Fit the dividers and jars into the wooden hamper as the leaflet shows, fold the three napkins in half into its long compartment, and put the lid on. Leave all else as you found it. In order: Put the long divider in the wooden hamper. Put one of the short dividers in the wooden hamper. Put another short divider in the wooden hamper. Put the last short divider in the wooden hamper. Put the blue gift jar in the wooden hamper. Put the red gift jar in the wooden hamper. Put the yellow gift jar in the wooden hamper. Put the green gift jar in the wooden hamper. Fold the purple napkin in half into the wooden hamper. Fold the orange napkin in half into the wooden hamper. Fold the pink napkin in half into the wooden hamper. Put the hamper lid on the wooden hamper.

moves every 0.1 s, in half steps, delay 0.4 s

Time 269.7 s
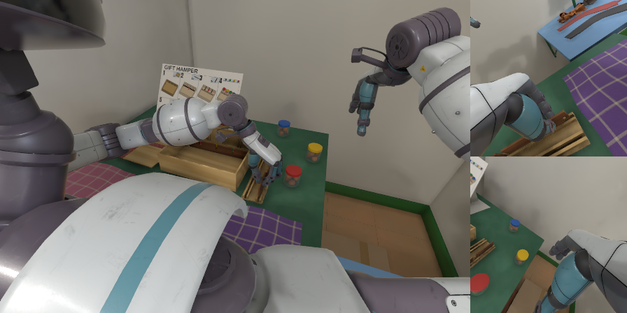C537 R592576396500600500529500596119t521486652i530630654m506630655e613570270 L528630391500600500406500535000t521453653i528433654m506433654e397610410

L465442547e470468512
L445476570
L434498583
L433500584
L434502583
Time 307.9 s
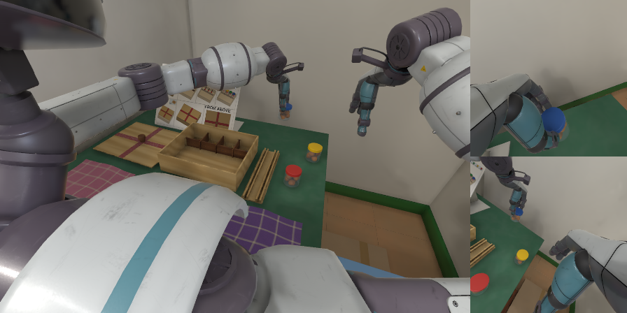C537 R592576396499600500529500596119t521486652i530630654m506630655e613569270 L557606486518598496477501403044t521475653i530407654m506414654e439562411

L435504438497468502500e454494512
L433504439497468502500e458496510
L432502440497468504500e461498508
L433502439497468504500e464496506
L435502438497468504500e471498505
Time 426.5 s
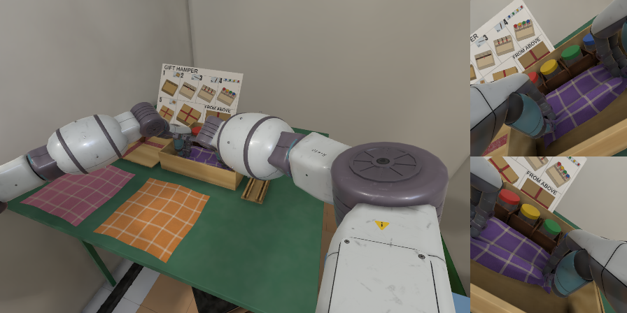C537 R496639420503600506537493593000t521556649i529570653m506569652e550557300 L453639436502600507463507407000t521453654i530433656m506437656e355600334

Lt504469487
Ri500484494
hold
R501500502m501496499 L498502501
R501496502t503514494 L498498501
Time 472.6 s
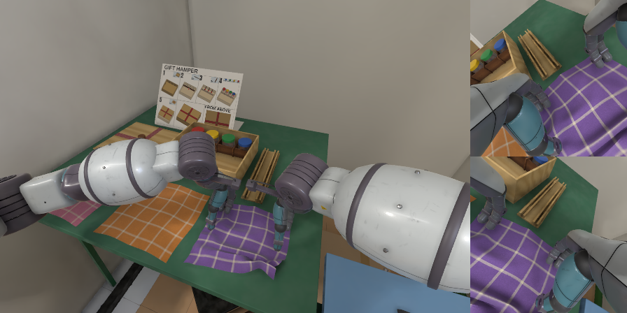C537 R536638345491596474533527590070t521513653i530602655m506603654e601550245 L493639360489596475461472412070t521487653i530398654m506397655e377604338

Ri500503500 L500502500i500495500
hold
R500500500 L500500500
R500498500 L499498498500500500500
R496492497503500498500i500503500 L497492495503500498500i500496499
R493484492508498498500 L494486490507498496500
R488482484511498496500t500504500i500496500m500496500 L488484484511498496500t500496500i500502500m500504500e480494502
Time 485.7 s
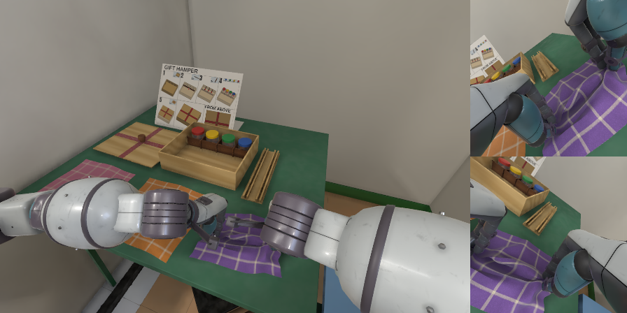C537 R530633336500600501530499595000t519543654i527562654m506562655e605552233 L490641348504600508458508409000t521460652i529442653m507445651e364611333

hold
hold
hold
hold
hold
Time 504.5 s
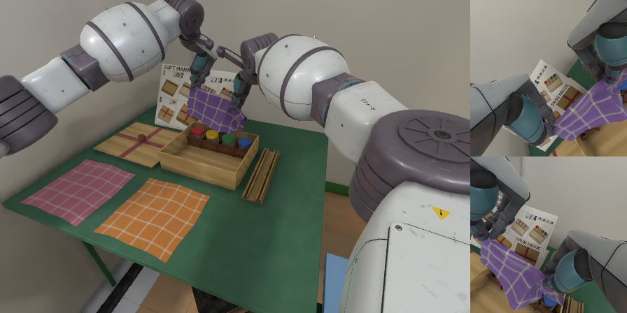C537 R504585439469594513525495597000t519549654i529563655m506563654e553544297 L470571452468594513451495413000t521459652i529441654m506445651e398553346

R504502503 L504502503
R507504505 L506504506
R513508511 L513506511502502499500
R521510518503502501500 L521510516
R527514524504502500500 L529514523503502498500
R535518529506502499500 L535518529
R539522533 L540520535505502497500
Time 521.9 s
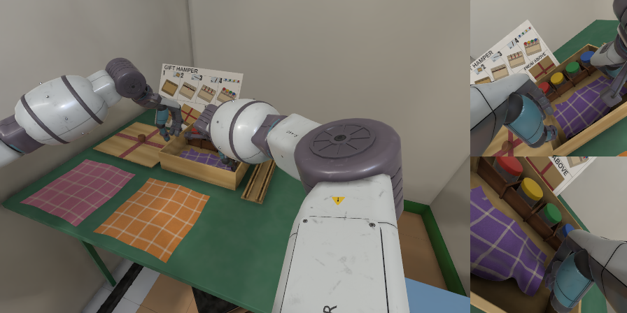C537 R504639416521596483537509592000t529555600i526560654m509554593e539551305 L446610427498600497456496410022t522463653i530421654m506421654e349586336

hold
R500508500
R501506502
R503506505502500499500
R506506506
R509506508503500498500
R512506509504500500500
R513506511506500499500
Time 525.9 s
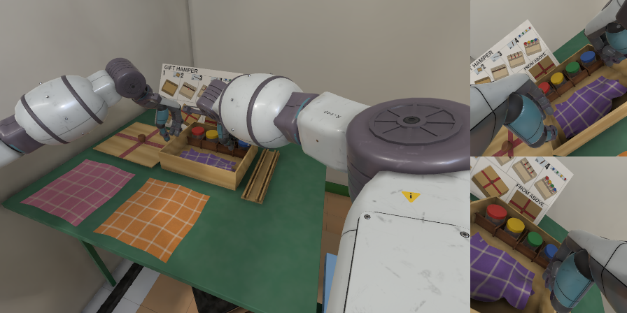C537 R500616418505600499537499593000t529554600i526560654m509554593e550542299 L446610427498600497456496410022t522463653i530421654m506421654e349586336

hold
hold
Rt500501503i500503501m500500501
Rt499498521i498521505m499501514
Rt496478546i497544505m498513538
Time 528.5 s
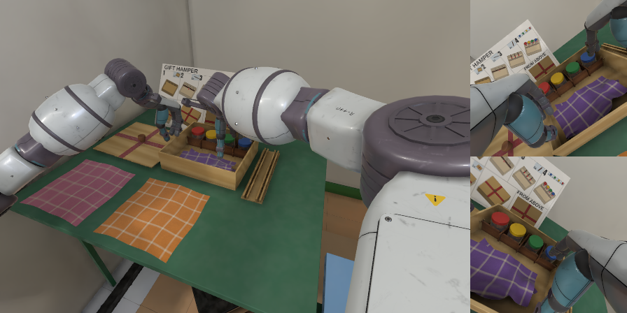C537 R498613417500600500537500593119t522487652i530627654m505630654e553540297 L446610427498600497456496410022t522463653i530421654m506421654e358602335

R497500495t500509501i500497500m501496500e499490498 L498500497t500504500i500496500m500495500
R494500490t500512501i500493500m500492500 L496500493500498500500t500508500i500492500m500492500
R487498482t500513500i500491500m500490500 L491502484t500510500i500490500m500490500
R482500471t500511500i500491500m500489500 L487502477502498499500t500511500i500489500m500489500
R475498459i500490500m500489500 L482504469t500511500i500489500m500489500
R470500450t500507500i500490500m500489500 L478504462502498499500t500511500i500489500m500489500
R465498442t500505500i500495500m500495500 L474504455500496500500t500511500i500490500m500490500
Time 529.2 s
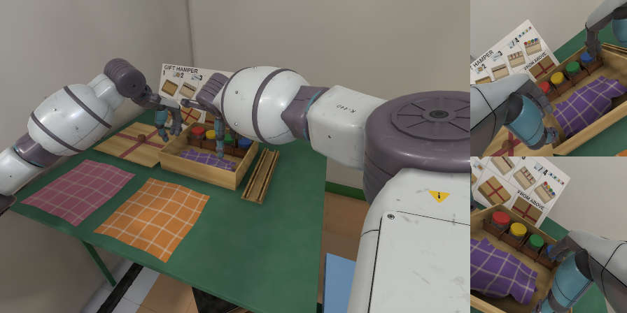C537 R498613415500600500537500593105t522497653i530622655m506624654e553539296 L445610426498600497457496410034t521469653i530415654m506415654e358602335

R459500436i500495500m500495500 L472504451500496500500t500509500i500492500m500492500
R458500434500502500500t500503500i500498500m500499500 L471504449500496500500
R458502434t500511500i500493500m500496500 L471506448
R461504435t500501500i500499500m500498500 L471508448500498500500
R461508435t500498500e505488493 L471514448500498500500
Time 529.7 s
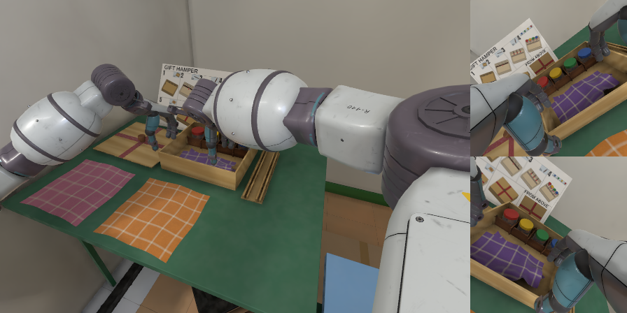C537 R491613404500600500537500593080t522509653i530609655m506610654e556536293 L441611417499600498459498409068t521486653i530398654m506397654e350605331

R461516435e503488494 L472520447500498500500
R464522436 L471526448499498498500
R467528438 L472532447499498498500
R469536442t500499500 L474536446
R472544442 L476544445
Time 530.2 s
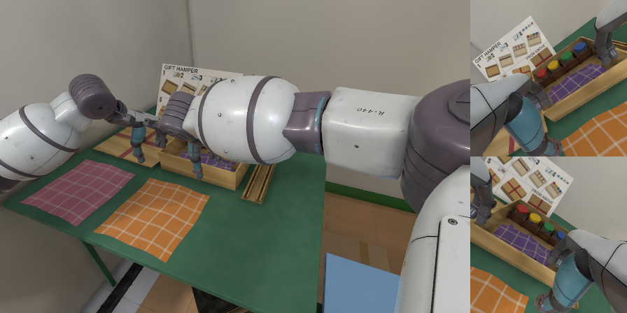C537 R481614387500600501538499592073t522512653i529605655m506606654e559533291 L434613404499600500461500408075t521490653i530395654m506394654e339609324

R474548446 L475546448
R476546449 L475548452
R479544454 L477544455
R484536463e495510507 L483538461e466500469
R488530470 L488528470
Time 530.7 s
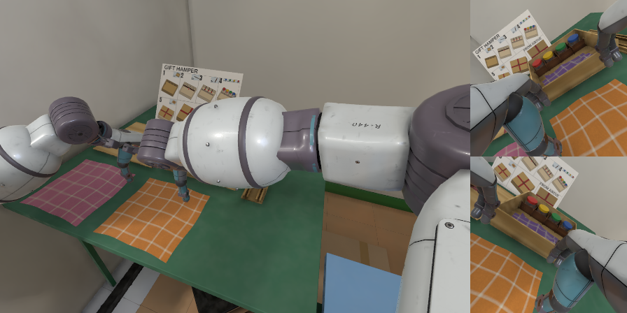C537 R473622371500600501538499592075t521511653i529605655m506606654e560534291 L427622390500600500462500408075t521490653i530395654m506394654e327614314

R491518480 L491520480
R493514488 L495514487
R497506495
R499502498
hold
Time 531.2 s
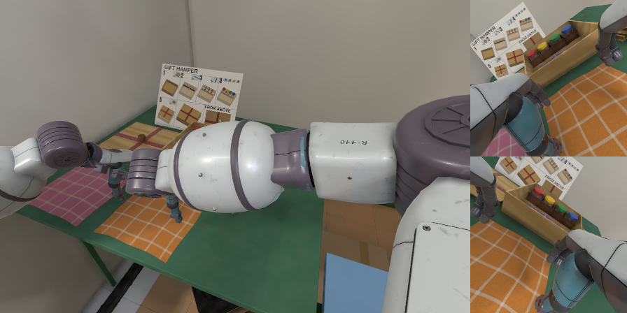C537 R469632361500600500538499592075t521510653i529605655m506606654e559538292 L423631380500600500462500408075t521490653i530395654m506394654e317615305

hold
hold
Ri500501500
Rt520511502i501513499m500505501
Rt552536494i503535492m500523502
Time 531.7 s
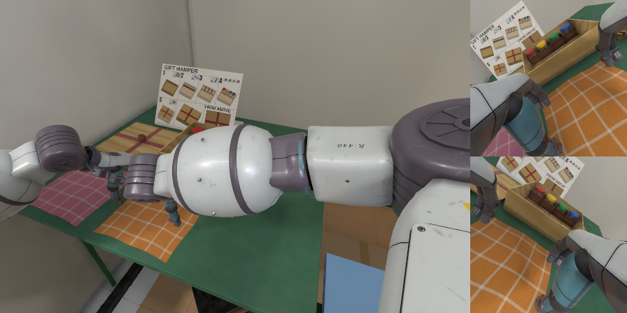C537 R468633360500600500538500592075t521510653i529605655m506606654e559539292 L422633379500600500462500408075t521490653i530395654m506394654e316615304

Rt566565474i506554478m500552494
Rt546584452i506549473m500563482
Rt499584444i504530480m500548477
Ri502512490
Rt485520487i501508492m500513489
Rt499498503i496493507m500498502
Rt497483513i489456529m499455522
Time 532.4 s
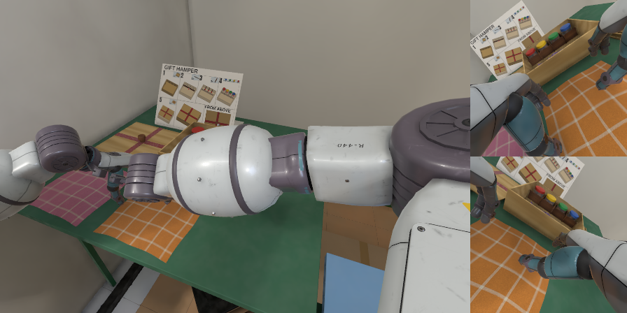C537 R468633360500600500538500592071t586558639i534652641m506647654e559539293 L422633379500600500462500408075t521490653i530395654m506394654e316615304

Rt485467515i489414534m500393508
Rt470453508i494409519m502387462
Rt460450494i500433501m504426443
Rt472466490i501467495
Rt484483493i501487497
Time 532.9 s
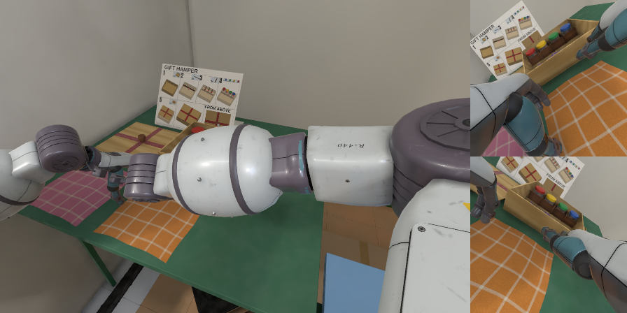C537 R468633360500600500538500592032t579621597i534668629m506680636e559539292 L423633379500600500462500408075t521490653i530395654m506394654e316615304

Rt493497494m500499493
R501500502t498498499i501494498
R504496507t498498498i500498499m500500496
R508490514i500498499
R514480529t498500498i500498500
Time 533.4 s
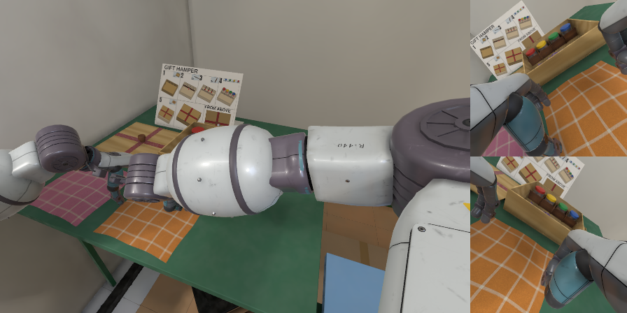C537 R468633360500600500538500593000t534557604i525565655m509554598e559539292 L422633379500600500462500408075t521490653i530395654m506394654e316615304

R520472544i500499500
R528462558t499500499
R532458565
R534454568i500499500
R534454568e498482497
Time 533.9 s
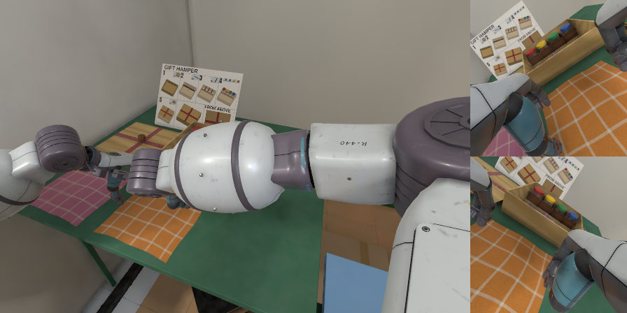C537 R470631363500600500538500593000t531555600i526560654m509554593e559538292 L422633379500600500462500408075t521490653i530395654m506394654e316615304

R535458570e496482497
R536464572
R537476573500498500500
R539484577
R540496579
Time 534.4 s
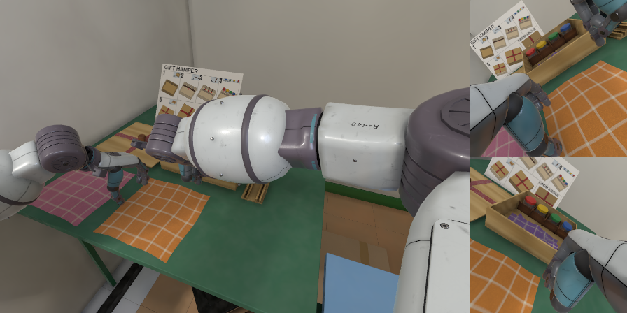C537 R476621377500600500538500593000t530555600i526561654m509554593e559535291 L422633379500600500462500408075t521490653i530395654m506394654e316615304

R540502579
R540504579
R540506579e475518521
R539510577
R538518575
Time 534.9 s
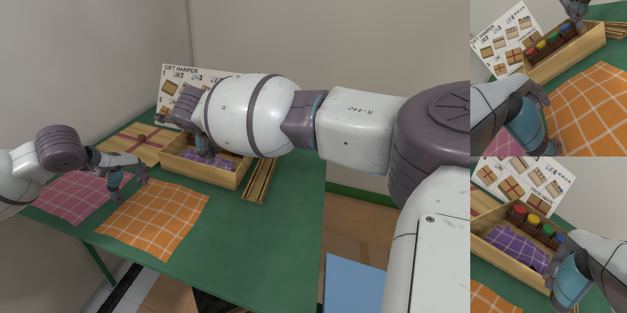C537 R485614396500600499537501593000t530555600i526560654m509554593e557535293 L422632379500600500462500408075t521490653i530395654m506394654e316616304

R533536566
R527556556
R518570540
R511574528
R505568518
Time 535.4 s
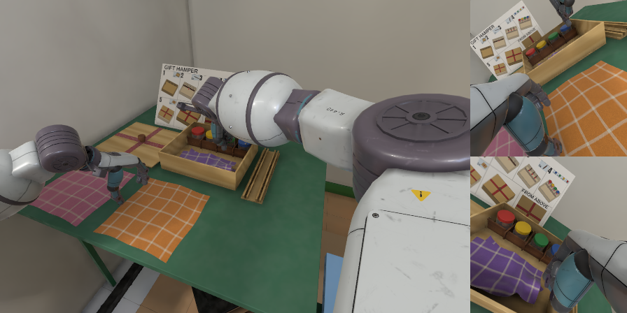C537 R496616418500600499537501593000t530555600i526560654m509554593e550541298 L422633379500600500462500408075t521490653i530395654m506394654e316615304

R504558511
R504548507
R501538502
R500526500
R500514500
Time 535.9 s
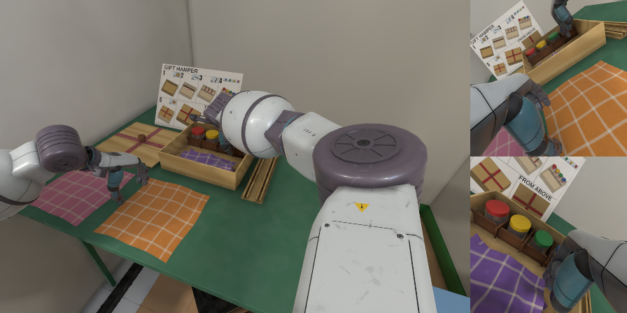C537 R500632428500600499537501593000t530555600i526560654m509554593e544553303 L423633379500600500462500408075t521490653i530395654m506394654e316615304

R500506500
hold
R499506498
R498506497
R498506492
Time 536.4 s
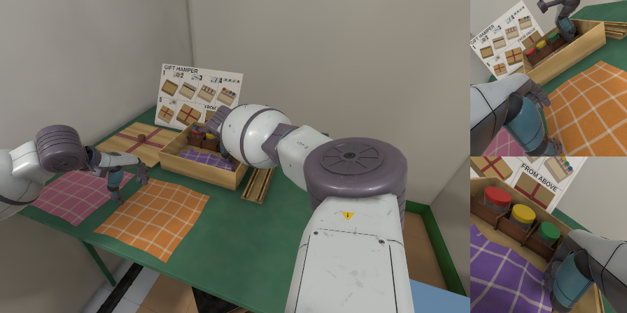C537 R501640429500600500537500593000t530554600i526560654m509554593e543557304 L423632379500600500462500408075t521490653i530395654m506394654e316615304

R497506490
R496506489
R495506487
R497506486
R497506486
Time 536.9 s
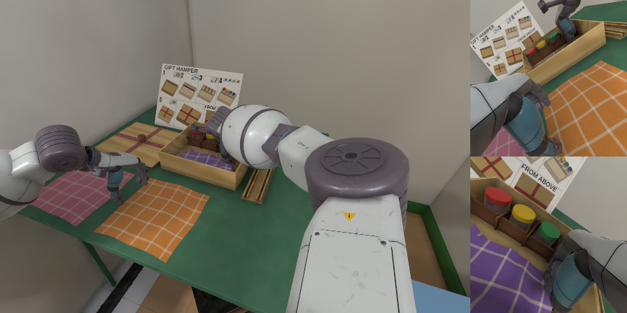C537 R501640428500600500537500593000t530554600i526560654m509554593e543557304 L422633379500600500462500408075t521490653i530395654m506394654e316615304

R498506488
R498506488
R499506489
R497506490
Ri500499499
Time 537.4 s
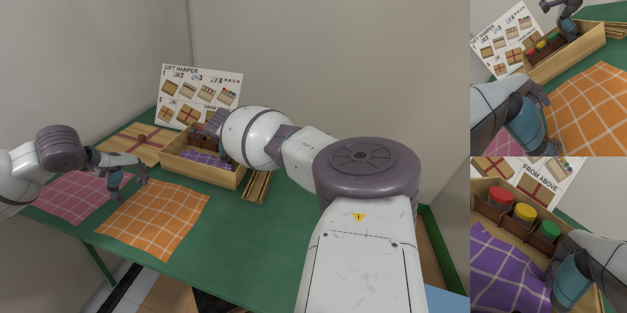C537 R500640426500600500537499593000t530554600i526560654m509554593e545556303 L422632379500600500462500408075t521490653i530395654m506394654e316615304

R497506495
hold
hold
Ri500501500
R499504498
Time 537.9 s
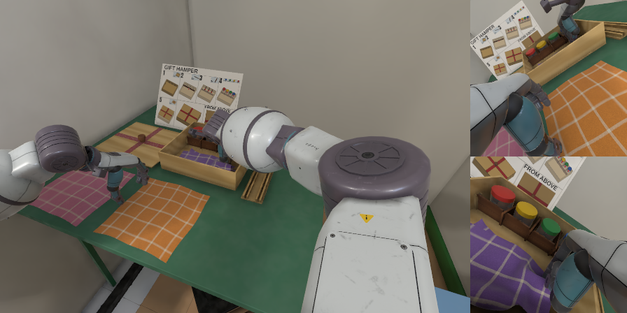C537 R499640424500600500537499593000t530554600i526560654m509554593e547556302 L422632379500600500462500408075t521490653i530395654m506394654e316615304

hold
R499502498
R500496500
R501486502
R503470505
R499454503
R497440499e503462494
R493430492e503452494
R493422488e508450489
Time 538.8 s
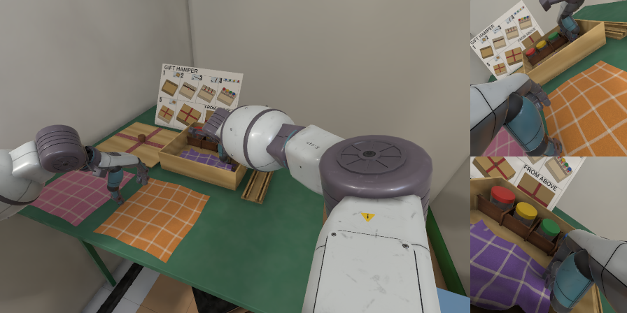C537 R499638423500600500537500593000t530554600i526560653m509554593e547555302 L423633379500600500462500408075t521490653i530395654m506394654e316615304

R486424476
R477434460
R470456443
R465474435
R463492427
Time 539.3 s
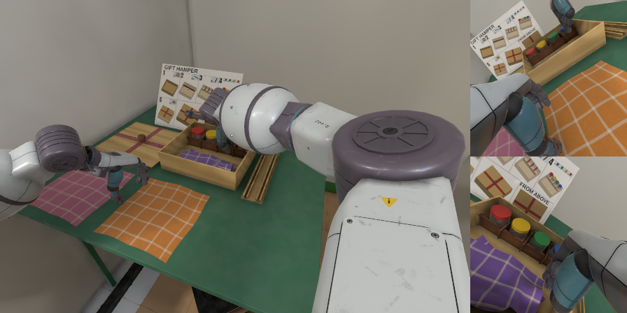C537 R498624422500600500537500593000t530554600i526560653m509554593e548546300 L422632379500600500462500408075t521490653i530395654m506394654e316615304

R462496425
R462500425
R460500426
R459504424
R462512425e511484487
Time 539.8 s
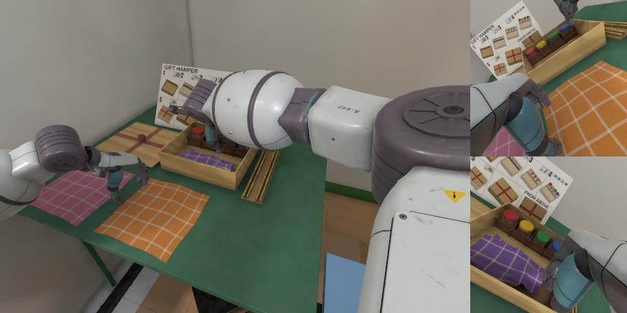C537 R490614406501600501537499593000t530554600i526560653m509554593e554537295 L422633379500600500462500408075t521490653i530395654m506394654e316615304

R463524427
R465536430
R465542435498502501500
R468546435
R469546437
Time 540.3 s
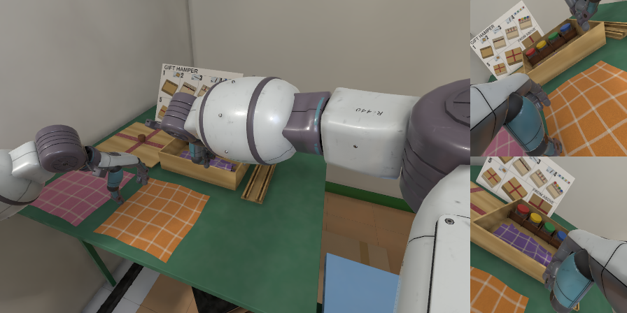C537 R481615387500600501537499593000t530554600i526560653m509554593e559533291 L422633379500600500462500408075t521490653i530395654m506394654e316615304

R468546435
R471542441
R474534450e495510507
R482526464e492504507 Le499498498
R487516477
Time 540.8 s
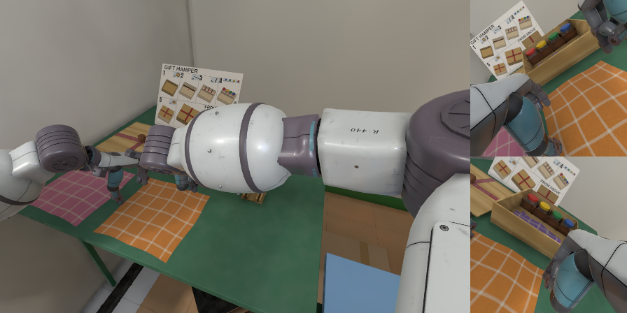C537 R473626371500600501538499592000t530554600i526560653m509554593e560536291 L422632379500600500462500408075t521490653i530395654m506394654e316616304

R495514487
R496500497
hold
hold
hold
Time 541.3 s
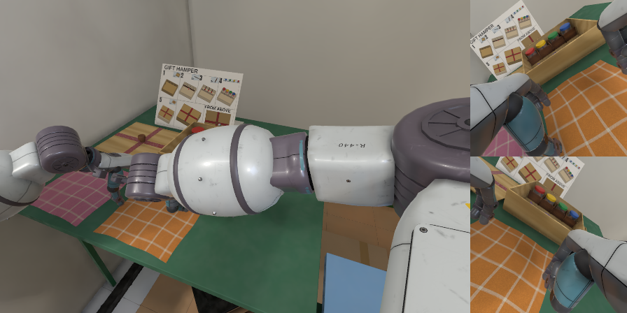C537 R469633361500600500538500592000t530554600i526560653m509554593e559539292 L422633379500600499462499408075t521490653i530395654m506394654e316616304

Rt500501503i499505502m500500501
Rt499499520i499516504m499502514
Rt496478546i497545505m498514538
Rt492444548i500555501m497548555
Rt494440529i504547497m498570543
Rt497457507i506525496m499559520
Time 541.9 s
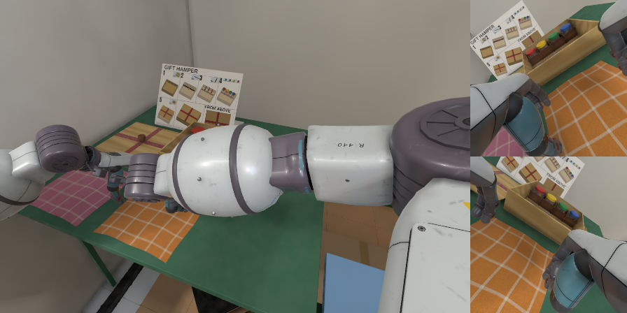C537 R468633360500600500538500593000t529554602i526562654m508554594e559539292 L422633379500600500462500408075t521490653i530395654m506394654e316615304

Rt499480498i504516496m500529503
Rt499492498i502511497m500510499
hold
Rt500504501i501500500m500499500
R498502501502500499500t500508501i500495501m501494500 L498504501502498499500
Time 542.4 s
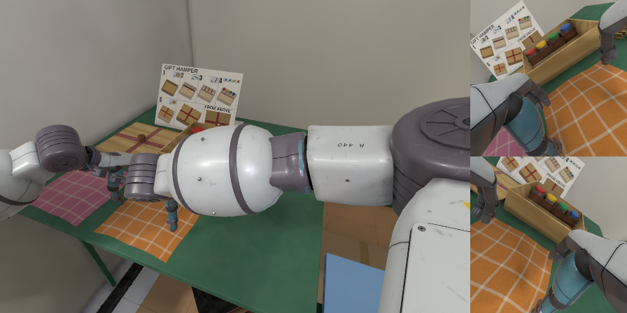C537 R468633360500600500538500593105t522494654i528619657m505620655e559539292 L422633379500600500462500408075t521490653i530395654m506394654e316615304

R497504502505500497500t500511501i500491501m501491500 L496506500503500498500
R496506500505500497500t500511500i500490500m500490500 L496510500
R497508499t500511500i500490499m500490500 L498508501502500499500
R500510500t500511500i500491499m500489500 L500510500
R503512501t500506500i500491500m500489500 L502510499
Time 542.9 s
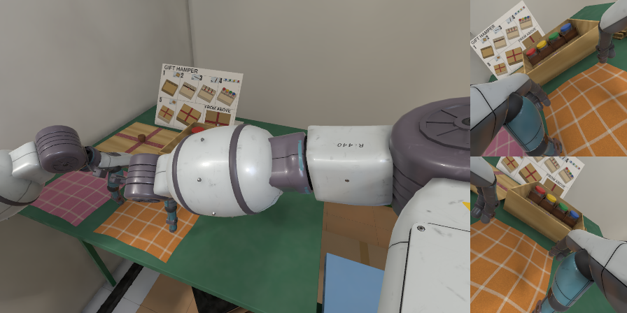C537 R468633361500600501538499593111t521493653i530625655m506625654e558539293 L422633379500600500462500407075t521490653i530395654m506394654e316616303

R501510502t500505500m500495500 L502512499
R500510500t500501500i500498500m500500501 L500510500
R499510498t500508500i500495500m500499500 L500510500
R500510500t500501500i500498500m500497500 L500510500
R500510500t500506500i500495500 L500510500
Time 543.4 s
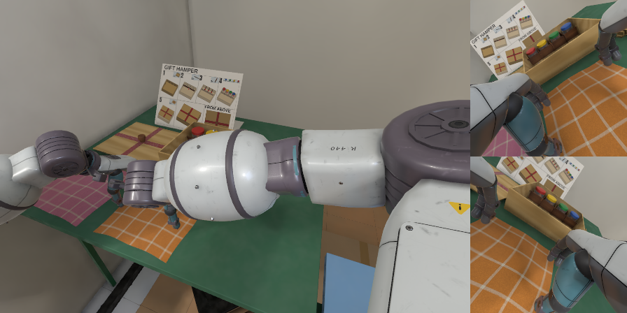C537 R468635361501600503538497592080t521508653i530609654m506608654e557540294 L422635379501600501462502407075t521490653i530395654m506394654e315616302

R500510500t500497500i500501500m500499500 L500510500
R500510500 L500510500
R500510500 L500510500
R500510500 L500510500
R500510500 L500510500
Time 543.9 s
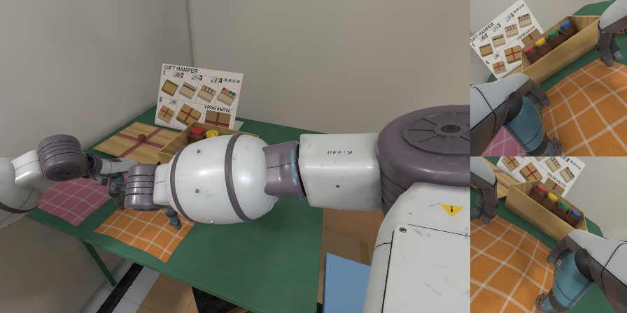C537 R468638361501600502538497592070t521514653i530603654m506606655e557542294 L422638379501600502462502407075t521490653i530395654m506394654e315617301

R500508500 L500508500
R500508500 L500506500
L500504500
hold
hold
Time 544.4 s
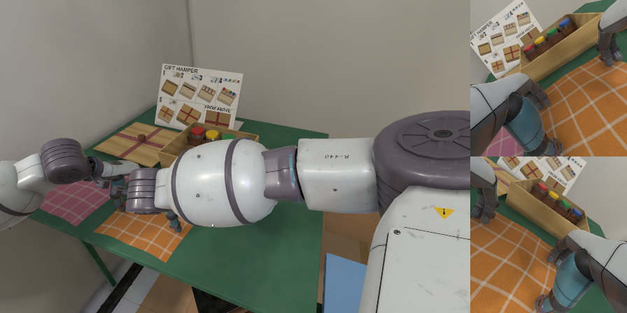C537 R468640361501600503538497592075t521510653i530605654m506606655e557543294 L422640379501600501462502407075t521490653i530395654m506394654e315618300

R500504500 L500504500
R500506500 L500506500
R500508500 L500508500
L500506500
R499510498
hold
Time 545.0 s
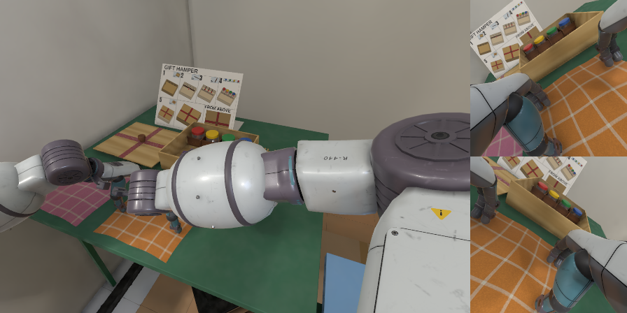C537 R468641361501600503538497592075t521510653i530605654m506606655e557544295 L422641379501600502462502407075t521490653i530395654m506394654e314618300

Rt500501500i500499500 Lt500498500i500501500
Rt501506500i500496500m500498500 Lt500493500i500503500m500501500
Rt501511500i500492500m500496500 Lt501489500i500506500m500503500
Rt501516499i500490499m500494499 Lt501486500i500508500m500504500
Rt502521498i500489499m500493499 Lt501479498i500511499m500507499
Rt501500500i500503500m500499500 Lt501477497i500512499m500509499
Rt500497501i500504501m500500501 Lt500504500i500498500m500501500
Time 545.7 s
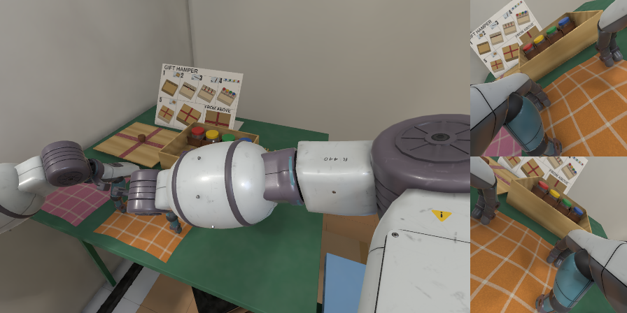C537 R468641360501600502538498593072t521512653i530603654m506605655e557544295 L422642379501600501462502407073t521488653i530396654m506394654e314619300

R502508503m500499501 Lm500501501
Rt500496501 Li500493501
Rt500496501 Lt500512501
Rt500499500i500498500m500498500 L500506500t500505501i500502500m500501500
Rt500502500 Lt500503501m500503500
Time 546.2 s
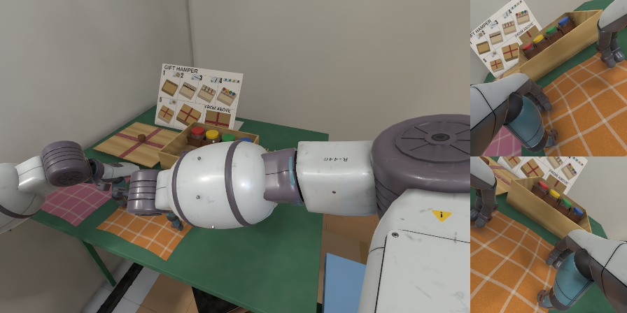C537 R468641361501600502538498592058t521521653i530598654m506600655e557544295 L422642379501600501462501407048t522472652i530406654m506401654e315619300

Rt500506499i500496499m500498499 Lt500497500m500501500
Rt500499500i500499500m500499500 Lt500493500i500504500m500502500
Rt500501500i500499500m500498500 Lt501487498i500507499m500503499
Rt500501500m500499500 Lt501479496i500512498m500507498
Rt501509499i500494499m500497499 L501506502t501479496i500511498m500507498
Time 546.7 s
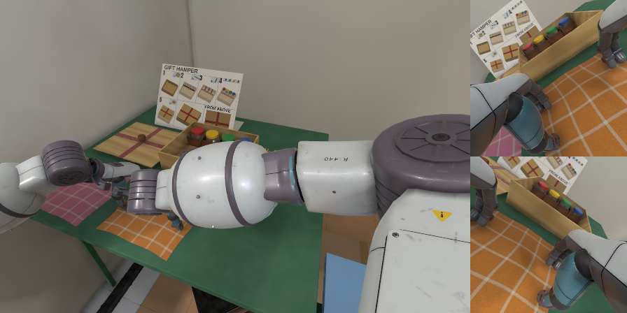C537 R468641361501600502538498592055t521521653i530596655m506597655e557544295 L422642379501600501462501407055t522479653i530404654m506403654e315619300

Rt501517498i500489499m500495499 Lt500490499i500506500m500505500
Rt502521497i500488499m500494499 Lt500501501i500501501m500503501
Rt500499501i500504501m500501501 Lt499505502m500502501
Rt500490501 Lt500505502m500503501
Rt499488502i500505501m500500501 Lt499512502i500494501m500500501
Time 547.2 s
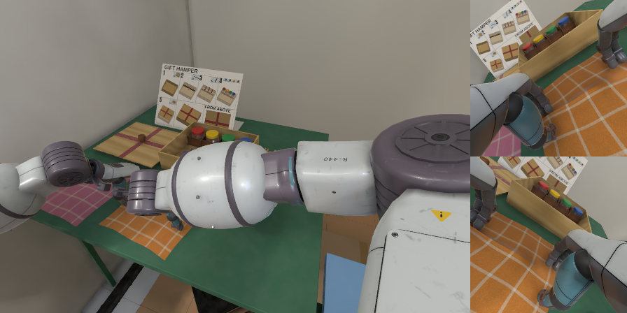C537 R467641360501600502538498593050t521522653i530592654m506594654e557544295 L422642379501600501462501407025t523458650i530417653m506410653e315619300

Rt499488502m500498500 Lt499516502i500492501m500497501
Rt499488502 Lt499518502m499496501
R496508497t499487502 Lt499516501m499496500
L500506500t500514501m500497500
Rt499488501 Lt500511501m500499500
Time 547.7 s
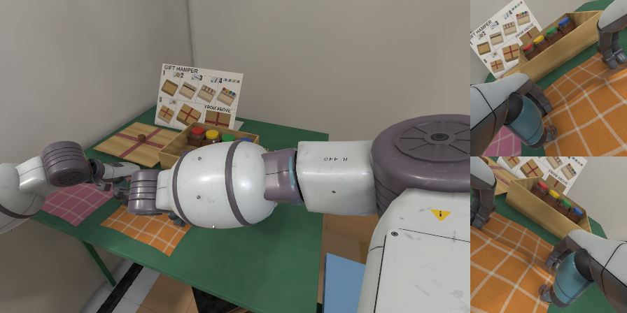C537 R468641361501600502538497592040t522531652i530591655m506592655e557544295 L422642379501600502462502407031t522464652i530414654m506413654e315619300

Rt499495501i500498500m500498500 Lt500503501i500502500m500502500
Rt500501500i500497500m500499500 Lt500497500
Rt501509499i500493499m500497499 Lt501485498i500509499m500505499
Rt501515497i500490498m500495499 Lt502475495i500515497m501508498
Rt502517497i500490498m500494499 Lt502473493i500516496m501509497
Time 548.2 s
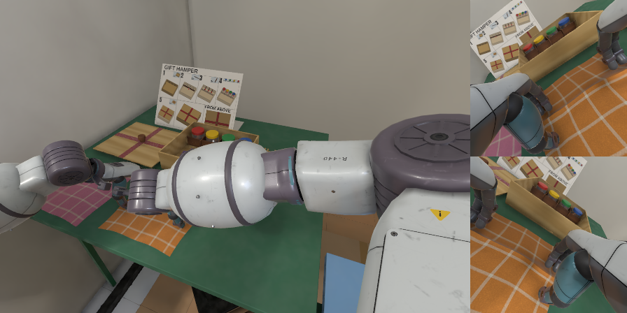C537 R468641361501600502538497592043t521527653i530590655m506591654e557544295 L422642380501600501462502407048t521477653i530409655m506408655e315619300

Rt502519495i500490497m500494498 Lt502481495i500512497m500508498
Rt501511498i500494499m500495499 Lt500495500i500504500m500505500
Rt500501500i500499500m500498500 Lt499504503i500499501m500501501
Rt499495502i500503502m500499501 Lt499507503i500498501m500501501
Rt499493502 L500502500t499507503
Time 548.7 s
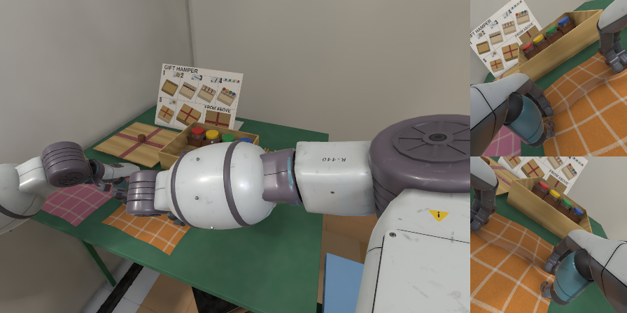C537 R467642361501600502538498593020t522540651i530578653m506584653e557544295 L422642379501600501462502407011t523452648i530425652m506418652e315619300

Rt499493502i500503501m500499501 Lt499506502i500498501m500501501
Rt499494502i500503501 Lt499505502
Rt499494502i500503501 Lt499505502i500498502
Rt499494502 Lt499505501
Rt499494502
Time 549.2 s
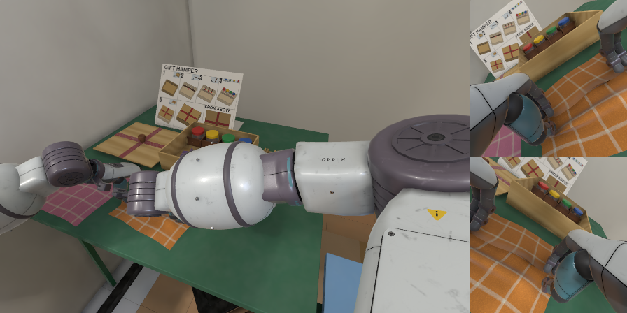C537 R467642361501600503538497592014t522545650i530576653m506582653e557545295 L422642379501600502462502407012t522455651i530425653m506421653e315619300

Rt499494502 Lm500501500
hold
Lt500502501
Rt499493502
R499504498 L500504500
R499502498 L500502500t500503501
hold
